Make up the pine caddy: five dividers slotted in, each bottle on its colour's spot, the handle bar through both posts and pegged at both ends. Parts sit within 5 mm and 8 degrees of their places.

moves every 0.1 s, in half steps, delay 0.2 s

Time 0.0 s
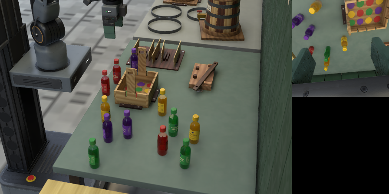C534 R467659598500600500520500598094e403614653

hold
R500494500
R500482500e500482500
R500466500e500464500
R500454500e500458500
R500450500e500460500
R500456500e500460500
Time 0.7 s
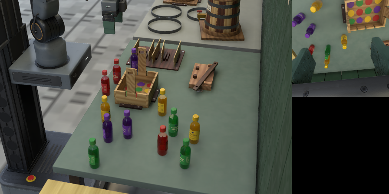C534 R467654598500600500520500598094e403610653

R500460500e500460500
R500462500e500460500
R500472500e500460500
R500488500e500474500
hold
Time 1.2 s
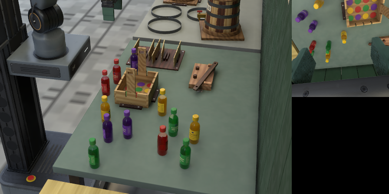C534 R467642598500600500520500598094e403599653

hold
hold
hold
B501500499
B509500489
B522499472
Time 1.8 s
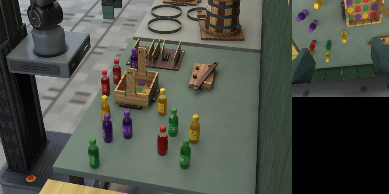C534 R467641598500600500520500598094e403596653

R505502497 B535499454
B542498447
B541498449
B533499459
B518499478
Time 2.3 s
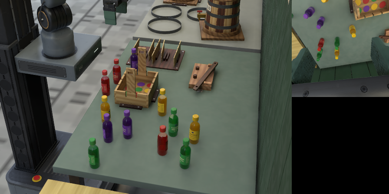C534 R471641586500600499530501595094e415596646

hold
R496498505
hold
hold
hold
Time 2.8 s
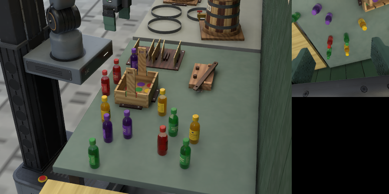C534 R473641574500600500540500592094e422596641

hold
R511516526501508502460
R527532555503516505460
R536542575503522508460
R539548583503526508460
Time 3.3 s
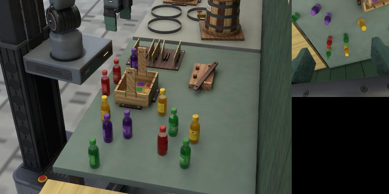C534 R474642575500600500540500592094e421595642

R540550587505528507460
R542550590507528507460
R542552590507528507460
R541552589506528505464
R541552589506528505500
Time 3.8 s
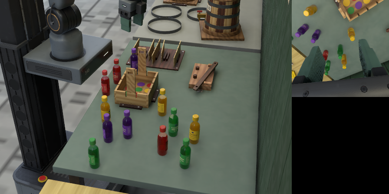C534 R485656599493600505562501578053e422595647

R543552588507526507500
R545552591509528506500
R545552591508528504500
R544552589508528504500
R544550589510528503500
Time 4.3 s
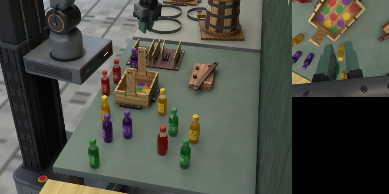C534 R497670624489599513581501559017e428596648

R544550589510528503500
R544550586508528501500
R545552588510528500500
R547552590510528500500
R545550588510526500500
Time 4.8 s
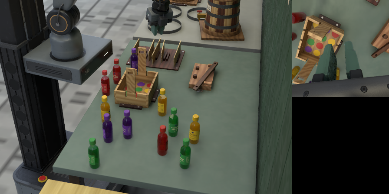C534 R509685649490597523593501536017e439599651

R545550588510528500500
R547552587510528500500
R548552588510528500500
R548552588509528499500
R548550588510528497500
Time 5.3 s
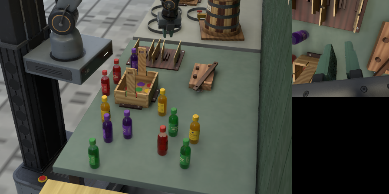C534 R520698671495595532599501513017e453606656

R547550587510528497500
R547550584509528496500
R540542570508522497500
R530530552506516498500
R518514529503510498500
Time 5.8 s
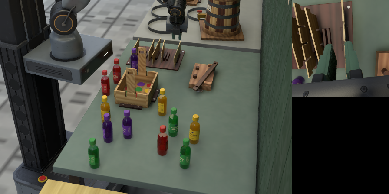C534 R534714698506591541599500484017e465616666

hold
R502500499
hold
hold
hold
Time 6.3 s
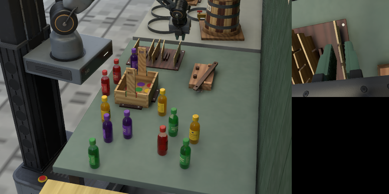C534 R538718706510590542597500476017e468620669

R491526494502498499500
R484554492
R488554494
R496540498
R500522500
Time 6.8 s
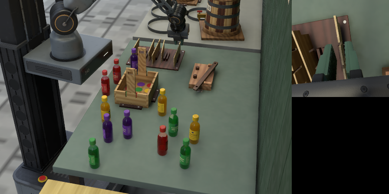C534 R536725705510589543597500477017e470622669

hold
hold
R500498500500500500482
hold
hold
hold
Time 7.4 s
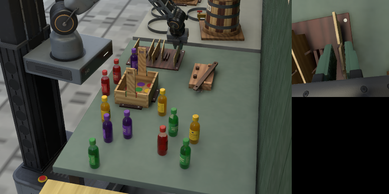C534 R536729705511589543597500477017e472625669

hold
hold
hold
hold
R499480498
R498458497
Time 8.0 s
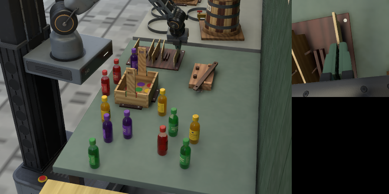C534 R536729705511589543597500477002e472625669

R489450481
R478454459
R467462433
R456470414502500499500
R450474405
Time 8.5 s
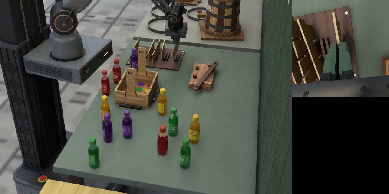C534 R533718698511589543597499477002e466618666

R450476403501500502500
R452476404501498502500
R452478404503498500500
R450478403
R450482403
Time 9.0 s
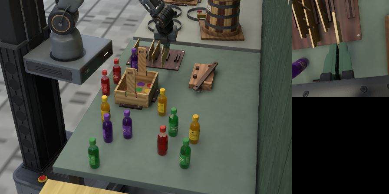C534 R519711672511588545597499477002e455608654

R450490403501500502500
R450496403503500500500
R449498401
R452500404500500500500
R460502420
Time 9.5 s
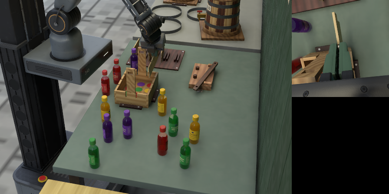C534 R505708644512587547597499477002e446603643

R472502439501500502500
R484502467
R495502489500500500500
hold
hold
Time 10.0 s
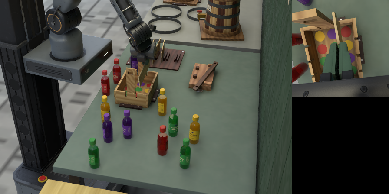C534 R497708628512587548597500476002e442603635

R491516501
R482532506
R488532504
R496528501
R499532498
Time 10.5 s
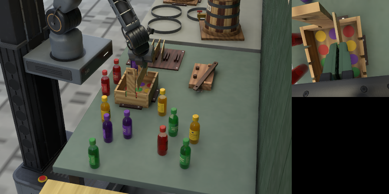C534 R495713629512587548597500476002e443604634

R499536498
R500526497498498501500
R500514497
R500510500496500501500
R500514503493500500500
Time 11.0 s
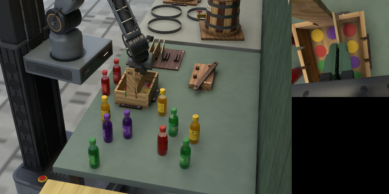C534 R494720628511587548597500477002e448607631

R501524504
R501532504496500501500
R501532502
R500526500
R500516500
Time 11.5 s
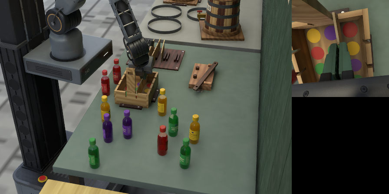C534 R495726629511589544597500477002e451610631

hold
R500502500
hold
R500502500500500500513
hold
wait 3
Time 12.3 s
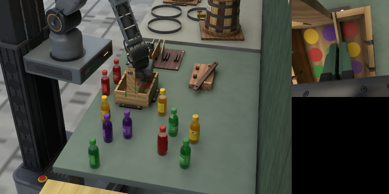C534 R495729629511589543597499477002e453611629

hold
hold
hold
R500476500
R500448500
R501424504
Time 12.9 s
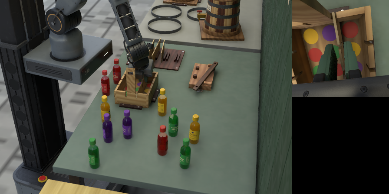C534 R495729629511589543597500477015e453612629

R503406510501500502503
R504400519
R504404527502500499500
R511420546
R516442567503500500500
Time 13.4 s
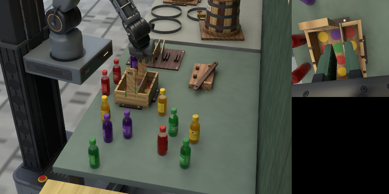C534 R495705632511589543597500477018e440601639

R520470587
R521496598
R522518600
R522530597
R522536597
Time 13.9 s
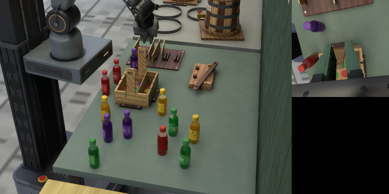C534 R500695654511589544597500477018e432597649

R521538595
R521540595503502498500
R521540595
R521540595
R523540594503500500500
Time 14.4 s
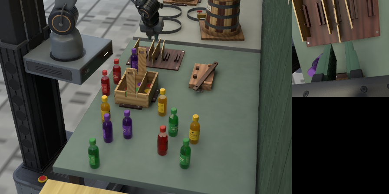C534 R506705681511588545597500476018e441599656

R523540594
R522538593502500499500
R518532578
R512524555
R507512527
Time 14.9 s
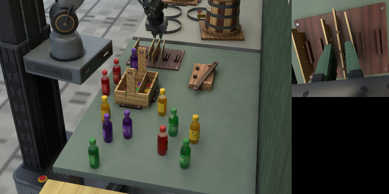C534 R512716707511588546597500477018e453607667

R503504508
hold
hold
R493528493
R485552489
R489554491
